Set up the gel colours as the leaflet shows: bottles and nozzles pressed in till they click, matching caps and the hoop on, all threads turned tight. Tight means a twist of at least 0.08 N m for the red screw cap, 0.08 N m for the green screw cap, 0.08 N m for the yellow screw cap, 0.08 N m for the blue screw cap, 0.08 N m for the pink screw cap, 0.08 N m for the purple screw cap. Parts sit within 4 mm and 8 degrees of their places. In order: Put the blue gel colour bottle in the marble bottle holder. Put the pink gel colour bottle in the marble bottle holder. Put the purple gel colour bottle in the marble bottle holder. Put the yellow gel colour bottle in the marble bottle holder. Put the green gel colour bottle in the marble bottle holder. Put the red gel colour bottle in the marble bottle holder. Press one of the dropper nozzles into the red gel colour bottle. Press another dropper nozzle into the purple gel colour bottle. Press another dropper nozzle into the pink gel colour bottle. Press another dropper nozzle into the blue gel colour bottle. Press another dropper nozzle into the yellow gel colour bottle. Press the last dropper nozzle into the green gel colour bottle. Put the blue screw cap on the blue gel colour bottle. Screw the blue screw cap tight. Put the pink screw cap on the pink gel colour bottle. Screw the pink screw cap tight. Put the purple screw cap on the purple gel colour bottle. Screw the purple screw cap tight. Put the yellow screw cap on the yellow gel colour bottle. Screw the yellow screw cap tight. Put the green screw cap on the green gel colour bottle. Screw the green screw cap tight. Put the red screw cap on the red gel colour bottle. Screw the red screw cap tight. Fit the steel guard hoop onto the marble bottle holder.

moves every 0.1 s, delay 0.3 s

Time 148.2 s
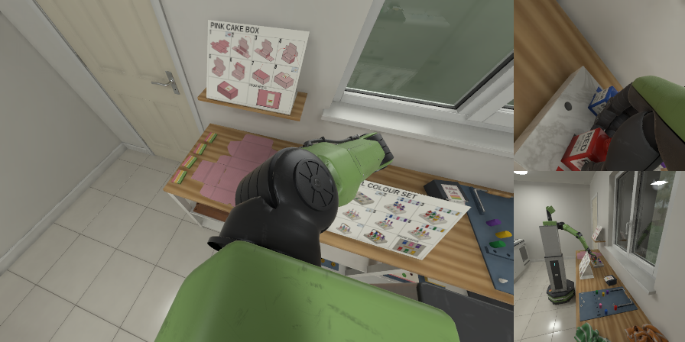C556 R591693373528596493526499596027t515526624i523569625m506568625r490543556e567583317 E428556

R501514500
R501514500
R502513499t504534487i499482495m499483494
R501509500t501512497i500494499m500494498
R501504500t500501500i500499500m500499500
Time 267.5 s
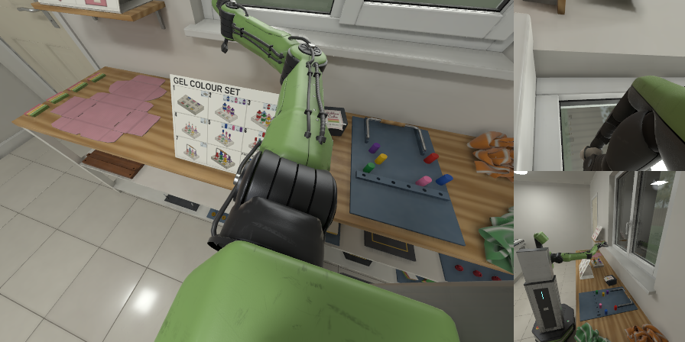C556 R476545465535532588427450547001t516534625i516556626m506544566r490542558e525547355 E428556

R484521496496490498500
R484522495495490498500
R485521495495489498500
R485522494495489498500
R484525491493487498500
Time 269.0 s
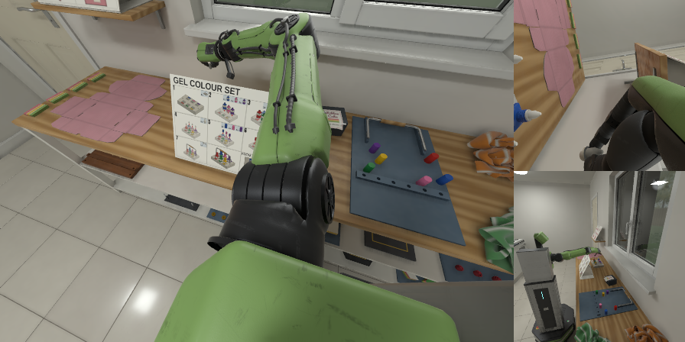C556 R447588444485572568402479501001t515534625i517556627m506544566r490542558e515533356 E428556

R492521469486493491500
R496518480492499494500
R499514492497503498500
R500509498
hold
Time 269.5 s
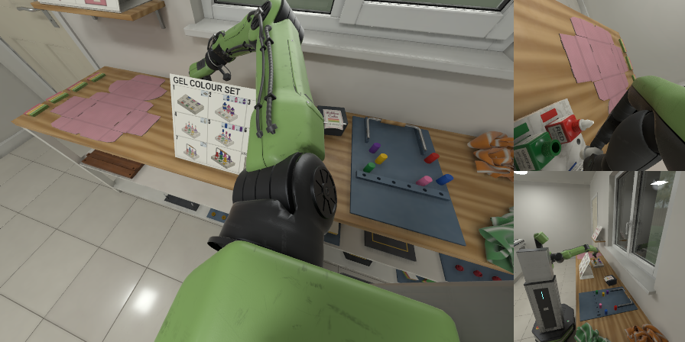C556 R441601425489591540401494486001t516534625i516556626m506544566r490542558e506529356 E428556

hold
hold
hold
hold
R500501500502498499500t501512496i502488496
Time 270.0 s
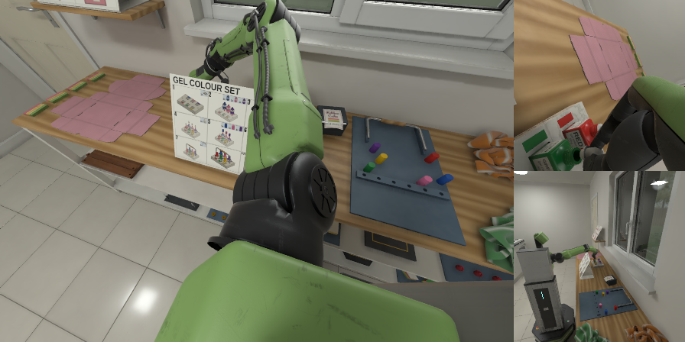C556 R441604424490591540401495489001t516534625i516556626m506544566r490542558e506530356 E428556

R500503499503497498500t501517494i503484494m500500499r500501499
R500504499m500500498
R500505499501501499500i503483494r500501498
R500506499501503500500
R501506499
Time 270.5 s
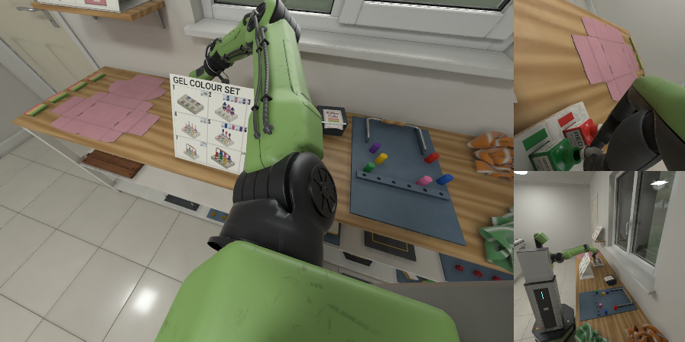C556 R441605424491590542401497486000t516535625i516556626m506544565r490542558e506530356 E428556

R502506499500502500500
R502508499500502499500
R502511499500503499500
R503513499500503499500t504513496m500501499
R504512499
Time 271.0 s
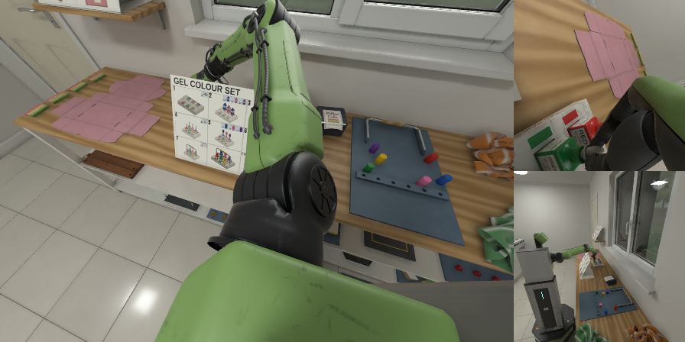C556 R441607424493590543401497490000t514536624i517557627m506544564r490543556e506531357 E428556

hold
Rt504513496i503480493
hold
Rt504514496i502479492
R505512499t504515495i501478491
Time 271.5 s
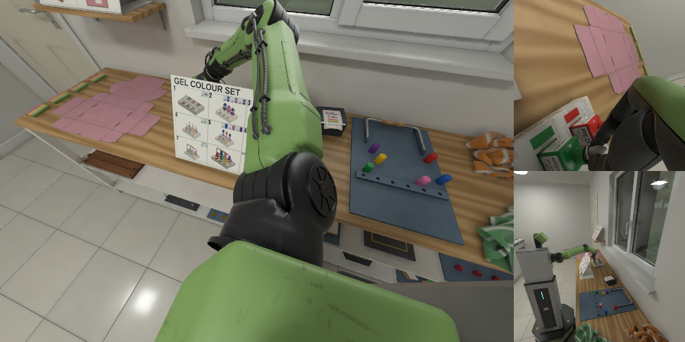C556 R441608424494589545400497492000t512537623i516557627m506545563r490543556e506531357 E428556

R506514499499501500500
hold
R506514498
Rt504511496i496483493
R504508502499500499500t510510497i494484493m500499501
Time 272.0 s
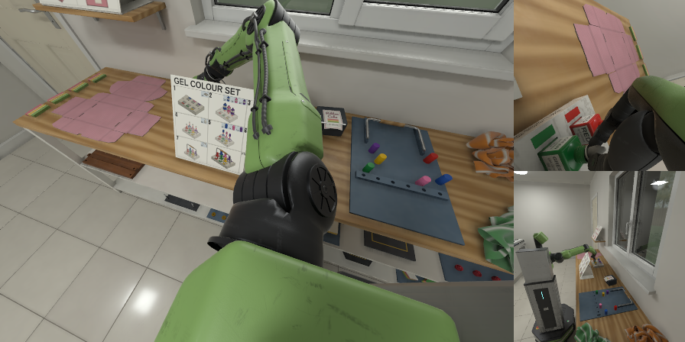C556 R441609424494589546400497493000t513537624i521557627m506545563r490543556e506531357 E428556

Rt512511497i496482492r500500501
Rt511513497i500480492
R504506506t509511498i501485495r500500501
Rt503504500i500495499r500500499
R505506508t502500500i501502500r500500499
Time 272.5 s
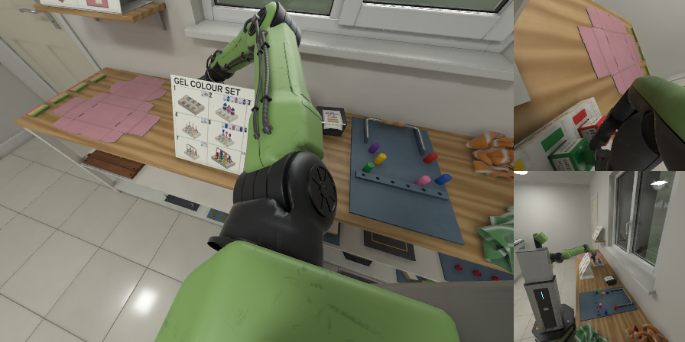C556 R441611423494590543400497493000t504537622i518556626m506544564r490543557e507532358 E428556

Rt502499500i501503500
Rt502497500i500503499
R502503503t501496500i500500499
Rt505493501i499503498m500499504r500498504
Rt507495502i498502498m500499507r500497506
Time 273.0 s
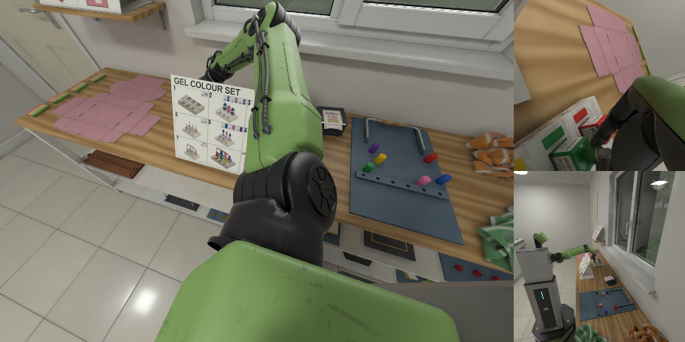C556 R442612423495590544400497493003t504535622i517563627m506544564r490543556e507532357 E428556

Rt508497502i498501498m500499507r500498507
Rt506499501i498499498m500500502r500499506
R500498500m500500502
R497491501500498500500t502500500i499498499m500500502
R494484502500496500500i499497500
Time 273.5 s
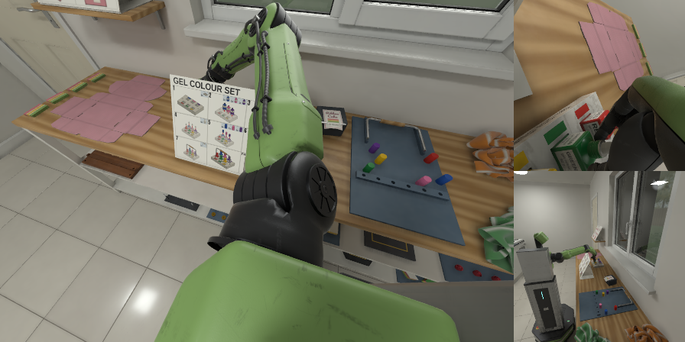C556 R442612423495590544400497493012t512529624i515568625m506543571r490540563e507532356 E428556

R495486501i500498500m500500502
Ri500499501
Rm500501502
R500500500500500500500
Rt500501500i500498500
